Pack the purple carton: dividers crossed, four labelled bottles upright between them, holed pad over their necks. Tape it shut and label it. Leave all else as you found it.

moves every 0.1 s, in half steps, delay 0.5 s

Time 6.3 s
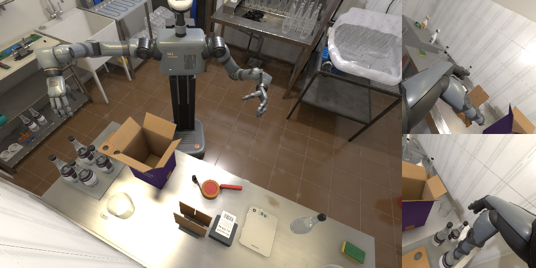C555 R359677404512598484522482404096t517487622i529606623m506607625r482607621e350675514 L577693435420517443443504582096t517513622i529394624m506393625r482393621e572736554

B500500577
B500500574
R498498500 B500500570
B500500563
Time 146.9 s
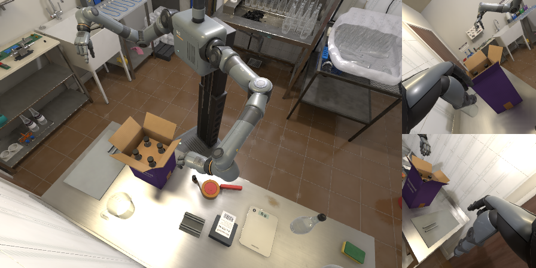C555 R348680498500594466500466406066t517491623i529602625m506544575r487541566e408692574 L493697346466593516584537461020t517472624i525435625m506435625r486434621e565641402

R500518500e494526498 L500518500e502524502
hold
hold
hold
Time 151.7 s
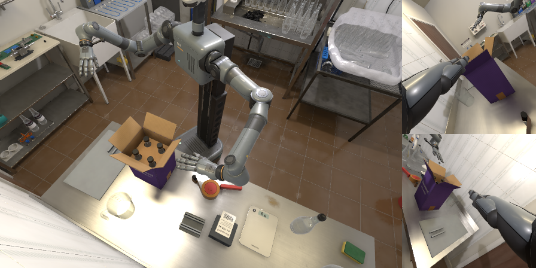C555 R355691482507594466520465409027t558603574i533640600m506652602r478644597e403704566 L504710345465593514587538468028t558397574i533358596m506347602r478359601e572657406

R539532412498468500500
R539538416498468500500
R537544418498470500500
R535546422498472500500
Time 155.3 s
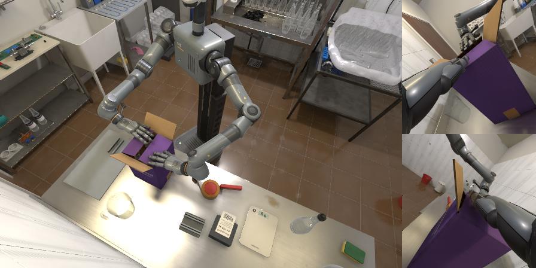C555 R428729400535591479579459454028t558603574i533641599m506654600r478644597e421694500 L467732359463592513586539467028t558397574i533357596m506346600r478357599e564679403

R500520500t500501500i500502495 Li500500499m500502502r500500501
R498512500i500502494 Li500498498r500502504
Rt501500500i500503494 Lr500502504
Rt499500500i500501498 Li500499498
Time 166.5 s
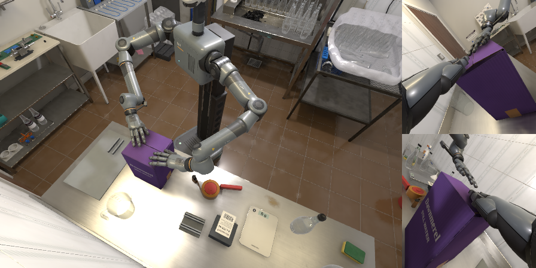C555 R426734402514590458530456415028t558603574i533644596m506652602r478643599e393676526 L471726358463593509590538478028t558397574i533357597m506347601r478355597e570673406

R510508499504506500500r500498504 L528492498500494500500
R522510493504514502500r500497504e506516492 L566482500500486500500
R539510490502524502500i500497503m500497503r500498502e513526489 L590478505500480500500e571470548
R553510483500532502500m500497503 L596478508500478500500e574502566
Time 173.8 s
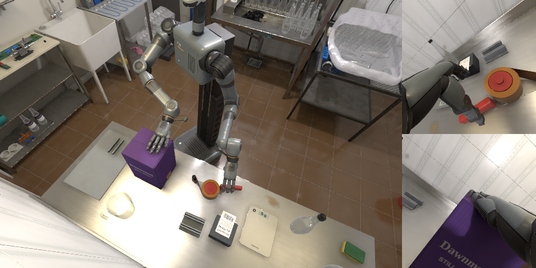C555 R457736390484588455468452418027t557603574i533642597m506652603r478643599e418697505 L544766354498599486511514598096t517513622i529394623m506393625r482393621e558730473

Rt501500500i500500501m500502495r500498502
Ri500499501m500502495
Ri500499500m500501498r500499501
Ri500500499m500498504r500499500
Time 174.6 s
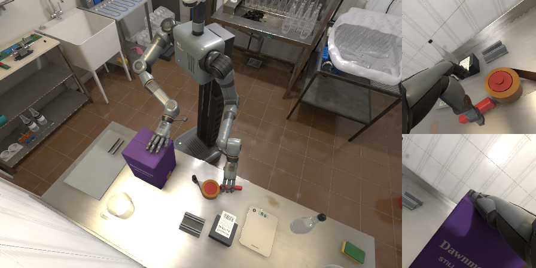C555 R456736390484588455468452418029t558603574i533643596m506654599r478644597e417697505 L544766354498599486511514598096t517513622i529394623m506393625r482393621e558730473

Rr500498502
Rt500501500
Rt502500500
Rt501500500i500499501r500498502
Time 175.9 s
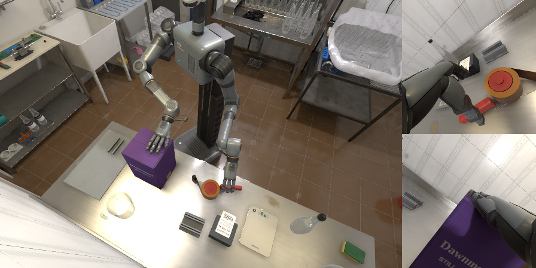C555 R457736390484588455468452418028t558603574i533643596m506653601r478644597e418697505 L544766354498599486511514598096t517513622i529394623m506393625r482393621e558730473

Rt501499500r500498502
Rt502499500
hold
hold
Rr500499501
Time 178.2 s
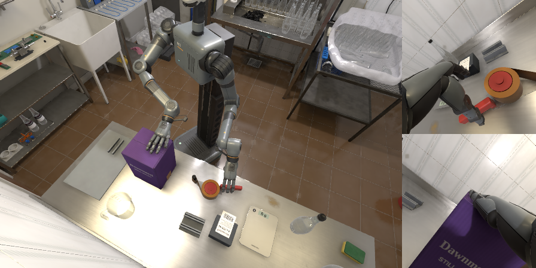C555 R456736390484588455468452418028t557603574i533642598m506653601r478644597e417697505 L544766354498599486511514598096t517513622i529394623m506393625r482393621e558730473

Rt501500500i500502496
Rt501500500i500502495
Ri500503494
Rt499500500i500504493
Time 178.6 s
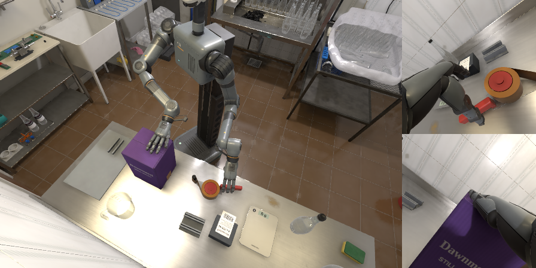C555 R456736390484588455468452418028t558603574i533642598m506653601r478644597e417697505 L544766354498599486511514598096t517513622i529394623m506393625r482393621e558730473

Rt498500500i500500501
Ri500499503
Ri500497505
Rt500500501i500497503
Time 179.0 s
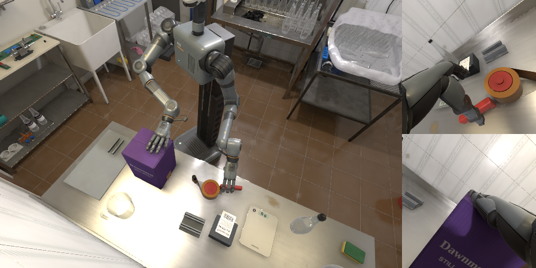C555 R457736390484588455468452418028t557604574i533644595m506653601r478644597e417697505 L544766354498599486511514598096t517513622i529394623m506393625r482393621e558730473

Rt499500501
Ri500499501
Rt496501500
Ri500499502 L498506498t500490502i499508502m500504500r500503500
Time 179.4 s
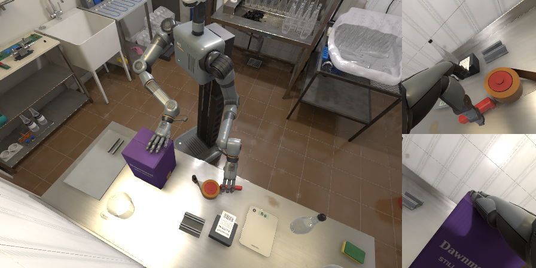C555 R456736390484588455468452418028t555604573i534645594m506653601r478644597e417697505 L544766354498599486511514598096t517513622i529394623m506393625r482393621e558730473

Ri500499501 L498518498t500485502i499514502m500509500r501509500e514494501
Rm500500501 L496534498t500483501i498516501m500512500r501512500e526490500
Rr501499502 L498550498t500488500i499512500m500512500r501511500e530488498
L498560498t500489500i499510500m500512500r501511500e528488496
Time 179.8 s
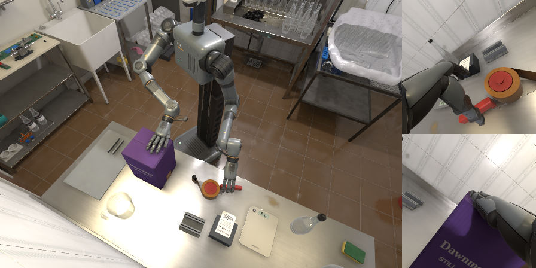C555 R457736390484588455468452418028t554604574i533643596m506653601r478644597e418697504 L544766354498599486511514598096t517513622i529394623m506393625r482393621e558730473

Rm500500499 L498558500t500488500i499512500m500512500r501512500e520490495
L498552500t500491500i499511500m500512500r501511500e506498494
Ri500499501m500499500r501497503 L498546498t500494500i500504500m500512500r501512500e504498492
Ri500499502m500501499 L498544498i500503500m500505500r500505500e507496490
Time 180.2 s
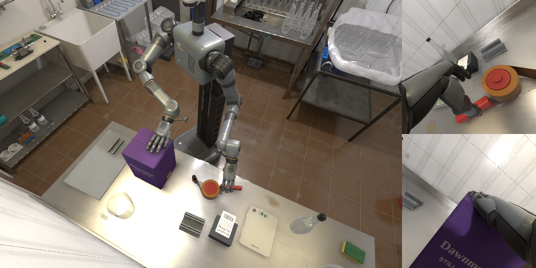C555 R457736390484588455468452418027t553605574i533643596m506654601r478644597e418697504 L544771354498599486511514598075t517497624i528409625m506403625r483403621e561728473

Ri500500501m500500499 L500538498t500502500m500500499r500505500e500500494
Ri500501500m500501498r500499501 L498530498t500495499i500505499m500500499e494504496
Rt499500501i500501499m500501497r500500501 L498516500t500499500i500501500m500502500e494502498
Rm500500499 Lt500495499i500503499e498500500
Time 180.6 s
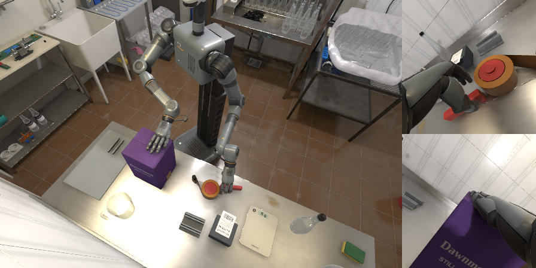C555 R457736390484588455468452418026t552605574i533643596m506653602r478644597e418697504 L544783354498599486511514598049t517485624i526422625m506417625r484417621e565727472

Rm500500501 Lt500501500i500498500
Rr501498503 Lt500498500i500503500m500502500r500504500
Rt499501500r501497503 Lt500497501i500504501m500505500r500505500
Rm500499500r501496504 Li500504500m500505500r500505500
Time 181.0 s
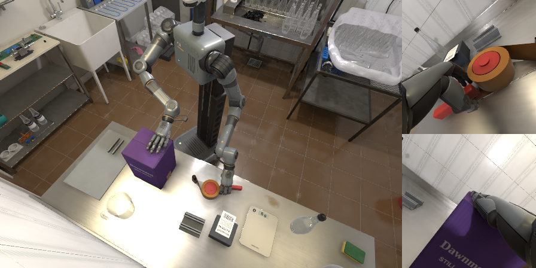C555 R457736390484588455468452418027t552605574i533643596m506653601r478644597e418697504 L543790354498599486511514598044t517483623i526425624m506420624r485423621e565727470

Ri500501499m500499500r501495505 Lt500496500i500505500m500505500r500506500
Rt500499499r501500500 Lt500495500i499506500m500505500r500506500
Rt499500499i500499500r500500498 Lt500495500m500505500r501506500
Rt501499499i500500499r500501498 L498502498t500496500i500505500m500505500r501506500
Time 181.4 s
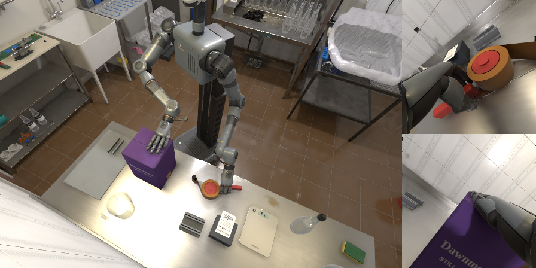C555 R457736390484588455468452418028t552605574i533644596m506654601r478645597e418697504 L544790354498599486511514598040t517481623i526426624m506423625r485425621e565727470

Rt504499500i500499500r500500498 Lt500495500i499506500m500505500r501506500
Ri500500501r500500498 Lt500500499i499506500m500505500r501506500
Rt502499500r500500497 Lt500501500i499506500m500505500r501506500
Li500501500m500505500r500501499
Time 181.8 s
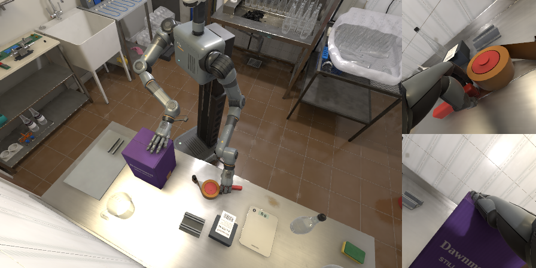C555 R457736390483588455468452418027t552605574i534644595m506653601r478643599e418697504 L544790354498599486511514598029t517476624i525432625m506430625r486432621e565727470

Ri500499500m500499501 Lm500505500
Rt501500501i500497503m500499502r500500498 Lm500505500
Rt502500501i500496503r500503495 Lt500497500i500502500m500501500
Rt502499501i500496504r500501500 Lt501482496i499510497m500504498r500501500
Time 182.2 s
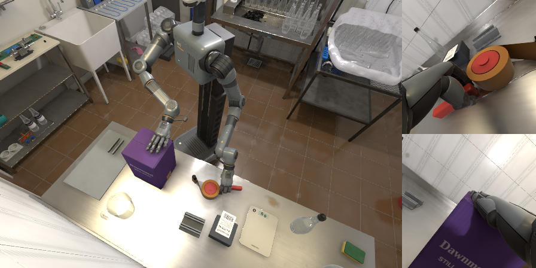C555 R456736390484588455468452418027t553605574i533644595m506653601r478643598e418697504 L543790354498599486511514598021t517474624i525438625m506436625r486438622e565727470

Rt499500500i500501498m500501500r500502500 Lt503469489i499518493m500507496r500503499
Rr500501501 Lt504461483i498522490m500511494r500504499
Rt497501500i500502496r500499503 Lt504463484r500504499
Ri500501497m500501498r500498503 Li498523490m500513494
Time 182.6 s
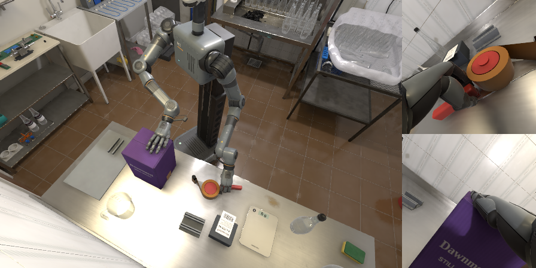C555 R456736390484588455468452418027t553605574i533642597m506653601r478644595e417697505 L543790354498599486511514598020t517476624i525438625m506440625r486439621e565727470

Ri500501497m500499500
Ri500501497m500501499 Lt505464484r500505498
Ri500501496m500500499 L498498498498500500500
Ri500502495m500501498 L496492494492504498500
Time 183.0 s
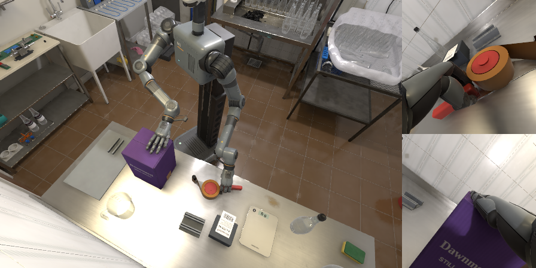C555 R457736390484588455468452418026t553605574i533642598m506653602r478647593e418697504 L544790354498599486511514598016t516472623i525440625m506440625r486439620e565727470

Ri500501495m500501498 L493486490484510495500
Ri500501497m500500499r500499501 L487478485476516495500
Rt501500500i500501500m500499500r500498502 L485474483470518494500
Ri500502500m500498501r500498503 L483470485468520492500
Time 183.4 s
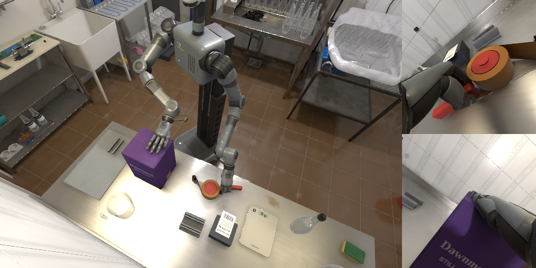C555 R457736390484588455468452418026t552605574i533643597m506653602r478645596e418697504 L544790354498599486511514598015t516472623i525440625m506440625r486439621e565727470

Ri500501501 L483470487468520492500
Rt502499500i500497504m500497503r500497504 L483470491468520494500
Rt503498500m500498503 L482472493468520494500
L482472493468520492500
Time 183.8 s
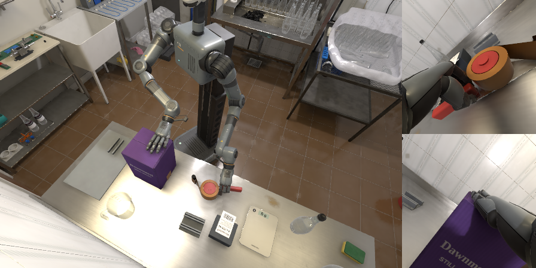C555 R457736390484588455468452418027t551605574i534644592m506654599r478646595e418697504 L542787351500596473520527594015t517472623i525440625m506440625r486439620e565727472

Rt502499500 L480472497468520492500
Rt501500500m500498502r500499501 L480472499470520494500
Rm500498503 L482472501470520494500
Rt500500501i500500501 L482474505468520492500
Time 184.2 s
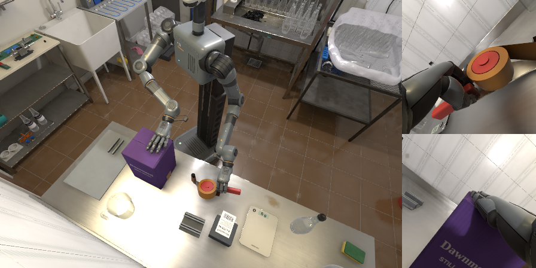C555 R457736390484588455468452418027t552605574i534644594m506653600r478645596e418697504 L538780348499587451535546581015t517472623i525440625m506440625r486440620e564727475

Rt499500500i500499502r500498502 L480474507468520492500
Ri500500501m500499501 L477472509470522494500
Rm500500501 L477470511470522494500
Rt499500500i500500499 L479470513470520494500
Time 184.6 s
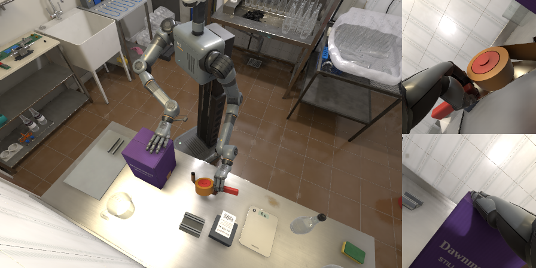C555 R456736390484588455468452418026t552605574i533643596m506652601r478645597e417697505 L534773347495574432549561562015t517472623i525440625m506440625r486440620e563727477

Ri500501499 L481466515468520494500
Rm500497503 L481462517468520494500
Ri500499501m500496504 L481460517470520494500
Ri500499501m500497503 L483458519470522494500t507462484i498520491m500512495r500504499
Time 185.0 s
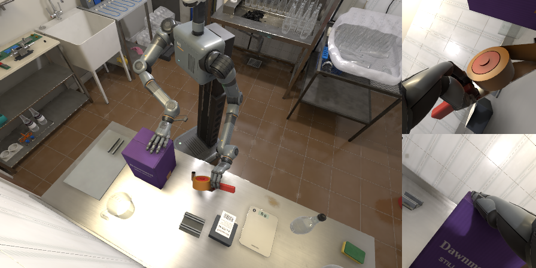C555 R457736390484588455468452418026t551605574i533643596m506652602r478644597e418697505 L530766348487556418561570538015t517472623i525440625m506440625r486440620e563727478

Rm500499500 L483456521470522492500
Rm500501499 L483458523470520494500
L483458525470520494500e522490493
Rt500500501 L484458527470520494500t509461484
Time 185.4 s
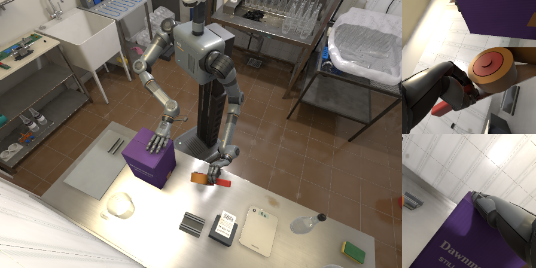C555 R457736390484588455468452418027t551605574i534644595m506653602r478644597e417697505 L525758352477537410568572512016t515474623i524442625m506441624r486439620e564726478

Ri500499500 L486458527470520494500
L486458527470520494500
L486452525474520494500
Ri500499502 L485434511482514499500
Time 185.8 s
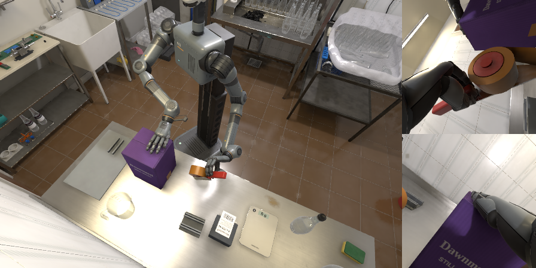C555 R457736390484588455468452418027t551605574i533643596m506653601r478644597e417697505 L521748357464517408572567484016t514474623i524443625m506441625r486438621e568725477

Ri500499502 L486414495492506502500
L487402485498500504500
Rt501500500i500500501 L489396481502498504500
L487392477504498504500
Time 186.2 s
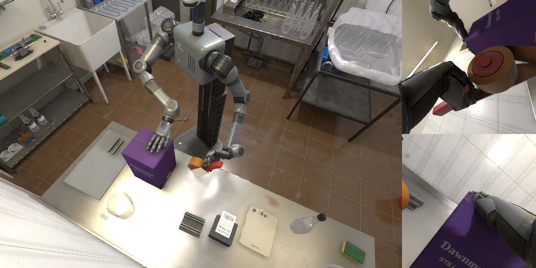C555 R457736390484588455468452418026t551605574i533643596m506653601r478644597e418697504 L518738364451498413571557459016t515474624i524443625m506441625r486439621e572722476

Rt501500499 L487394477504498504500
Rt501500499i500500499 L483394479504498504500
Rt502499500i500499501 L477396481502496504500t509461483i498519491
Rt502499500i500500499m500501499 L463400482
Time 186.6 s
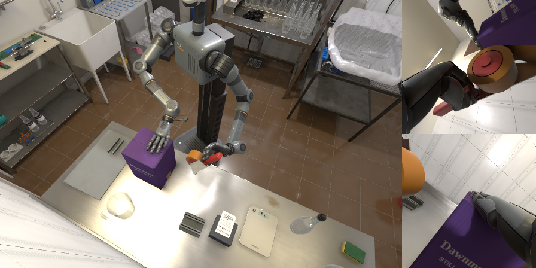C555 R457736390484588455468452418026t551605574i533643596m506653601r478644597e418697504 L515719363448493415569554453016t515474624i524443625m506441625r486439621e577719475

Ri500499501m500501498 L449410483500498500500
Rt501500500m500499500 L431418484498498496500
Rm500500499 L429436488496498494500
Rt500500501m500500499 L454464493
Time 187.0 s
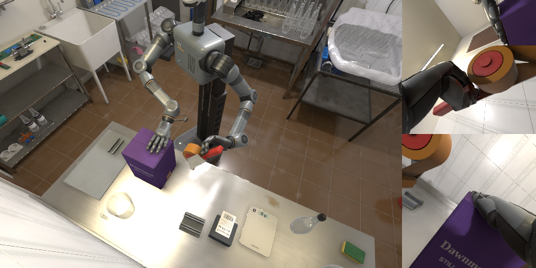C555 R457736390484588455468452418026t551605573i533643596m506653601r478644597e418697504 L512695358449494414569557455016t515474624i524443625m506441625r486439621e581716471

hold
hold
Rt500499500 L500502498
Rm500501498 L488498497500502500500
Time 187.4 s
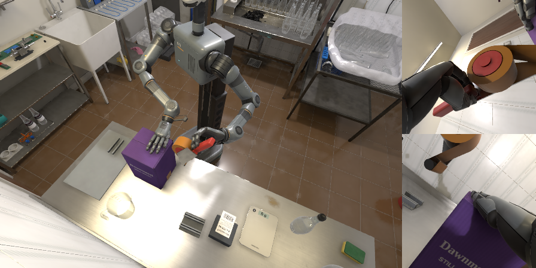C555 R457736390484588455468452418026t552605573i533643596m506653602r478644597e417697505 L499676355450495414571554455016t516474624i524442624m506441624r486439620e583714460

Rt501500500 L448482495498502494500
Rt501500500m500501497r500499501 L412468493497500490500
Rm500501497 L398462492495500490500
Rm500501497 L396464494495500488500
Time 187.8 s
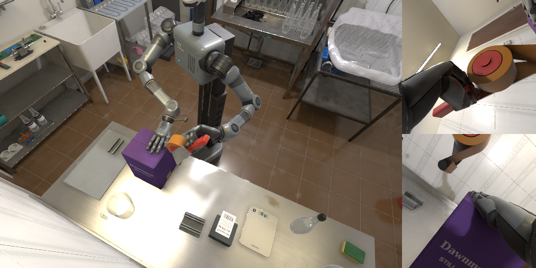C555 R457736390484588455468452418026t552605574i533643596m506653602r478644597e418697504 L496673355450494413572553455016t517474624i524442624m506441624r486440620e583713455

Rm500501496 L396468498495500486500
Rm500502495 L396470504493500486500
Rm500503493 L393476512491500483500
Rm500501500r500499501 L393482522491502479500
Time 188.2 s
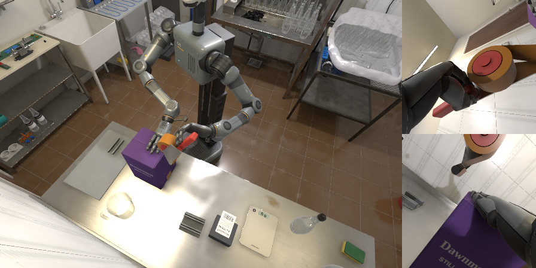C555 R457736390484588455468452418026t552605574i533643597m506653602r478644597e417697504 L483669354450495414574548454016t517474624i524442624m506441624r486440620e582711447

Rm500498504 L396490534489502477500
Rm500497504 L401496546489502475500
Rm500498503 L403502556490502473500
L408508561488500471500
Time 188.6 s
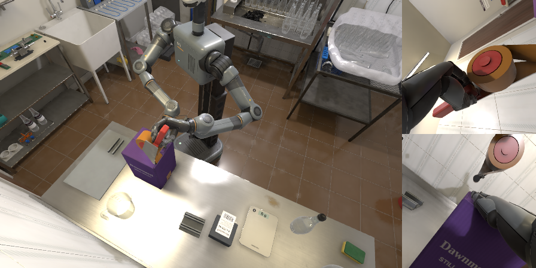C555 R457736390484588455468452418026t552605574i533643596m506653599r478644597e418697504 L461662354449496414579537451016t517474624i524442624m506441624r486440620e576704427

L412512559488500471500e431426448
Rr500499502 L414512559488500471500e414468457
L412514563488502471500e404484462
Rm500501498 L412512565488502471500e392490470
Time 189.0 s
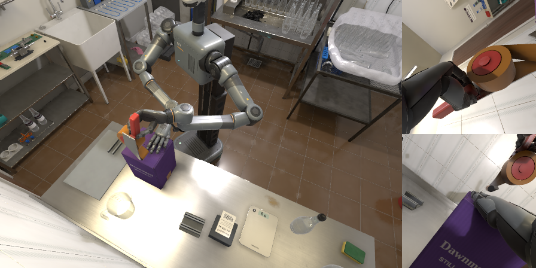C555 R457736390484588455468452418026t552605574i533643596m506653601r478644597e418697504 L438660363448498415584518449015t517474624i525442625m506441624r486440620e569686409

L412512567488502471500
Rm500499500r500498502 L410512567488502469500
Rm500499501 L410514565488502469500
L414514565488502471500
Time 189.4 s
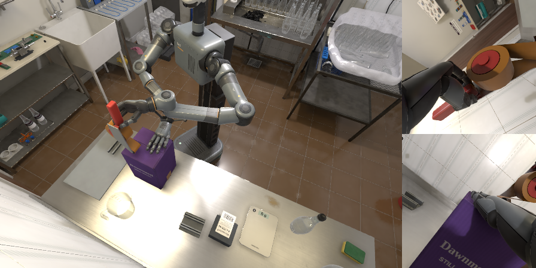C555 R457736390484588455468452418027t552605574i533643596m506653601r478645597e417697504 L419663376449501414586494449015t518473623i525441625m506441624r486441620e554670397

Rr500499501 L418522563486502469500t504463484i498522490m500511494r500502499
Rt499500500 L427530556486502467500
L439542547486502467500
L452554535486502467500
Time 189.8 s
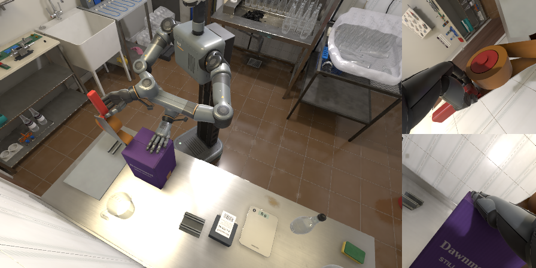C555 R457736390484588455468452418026t552605574i533643596m506653600r478644597e418697505 L400666390449504414581470450015t519473623i525440625m506441624r486442620e530669392

L462562526486500467500
L471566520486500467500
L475570519486502465500t502464485i498524490r500501500
L477572517486500465500
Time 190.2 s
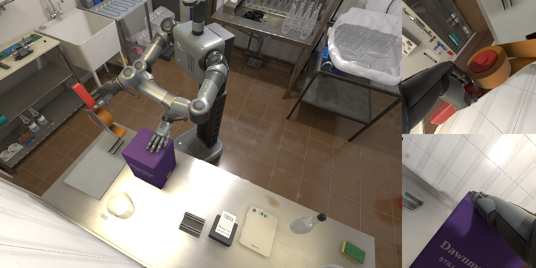C555 R457736390484588455468452418026t551605574i533643596m506653601r478645597e418697504 L383672404450506414571446454015t520472623i525439625m506441624r486442619e504666396

Ri500499501r500498502 L477574517484500465500
L477574517484500465500
L477572517486500465500
L477572517486500467500t500465485i498526489
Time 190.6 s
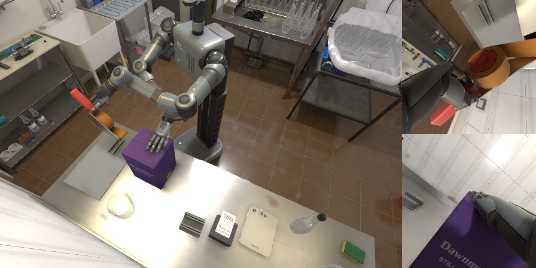C555 R457736390484588455468452418026t551605574i533643596m506653601r478645597e418697504 L375686409451509413555425462015t520472623i525439625m506441624r486442619e489666402

L479576517486502467500
L483580515486502467500
L494586508488500471500
L504588500489500475500
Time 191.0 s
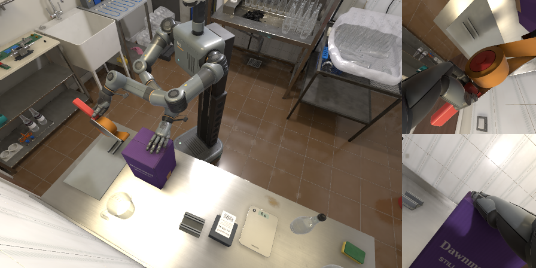C555 R457736390484588455468452418026t551605574i533643596m506653601r478644597e418697505 L370703413454511412533410472015t520471623i525438626m506441624r486442620e478667411

L510568495493500484500
Ri500499502 L508542494497500490500t499465485
L506520496
hold
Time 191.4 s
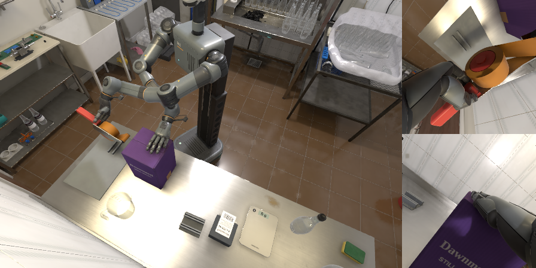C555 R457736390484588455468452418026t551605574i533643596m506653601r478644597e418697504 L366720417457512411510402482015t520471623i525438626m506441624r486442620e467672425

Rt500500501i500501500 L500498500
Ri500499501
Ri500499501
Ri500499502 L500498498498500498500t498466485i498526488
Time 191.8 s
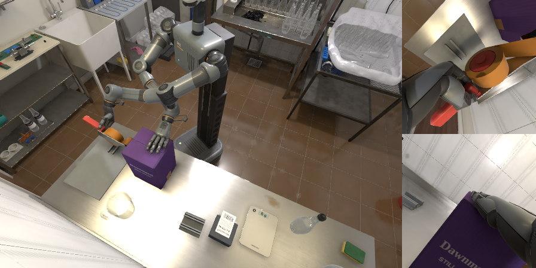C555 R457736390484588455468452418026t551605574i533643596m506653601r478644597e418697504 L367733416458512410500401487015t520471623i525438626m506441624r486442620e465678433

Rt500500499
Rt501500500 L504500494500500496500e502492492
Rt503499500i500501499 L515500491502500494500e507490480
L523498485502500494500e512494473
Rt501499500 L527498484500500494500e516492471
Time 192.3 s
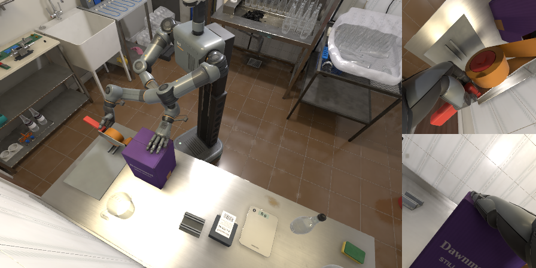C555 R457736390484588455468452418026t552605574i533643597m506653601r478644597e418697504 L367733416458512410500401487015t519471623i525438626m506441624r486442620e465679433

Ri500500499 L525500485
Rt502499500 L521500487
Ri500499500 L519500489
Rt501500500 L521498487500498498500
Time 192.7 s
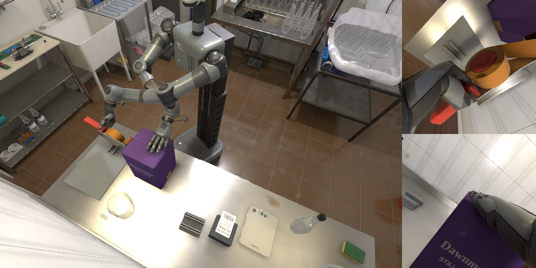C555 R457736390484588455468452418027t553605574i533643596m506653601r478644597e418697504 L369733415458513410498401486015t518471623i525438625m506440624r486442620e465678431

Ri500499500 L521490487
R500516500i500500499 L519476485
L515464485
Rt499500500i500501498 L511460485
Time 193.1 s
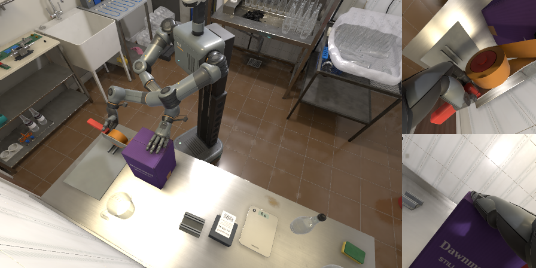C555 R457736390484588455468452418027t552605574i533643596m506653601r478644597e417697505 L374733413458514410496401486015t518471623i525438625m506440624r486441620e468677425

Ri500501498 L504460494t504466486i498523490m500514494
Ri500501497 L498460498
R498514502i500501497 L496460502500500500500
Ri500501497 L500460500500500502500
